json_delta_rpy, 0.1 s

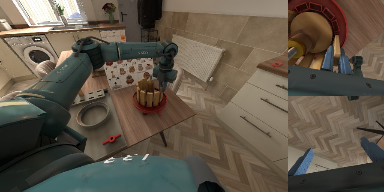R 327 -352 342, 0 0 -100, 0 100 0, 110. L 527 127 166, 0 0 -100, -15 -99 0, 11. Base. Head 26 43. Camera 104 36 505, 66 32 -68, 43 -90 0

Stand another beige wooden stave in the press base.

{"left": {"position": {"x": 0.0, "y": -0.1, "z": -1.6}, "rotation": {"roll": 0.0, "pitch": 0.0, "yaw": 0.2}, "grip": 0.00}}
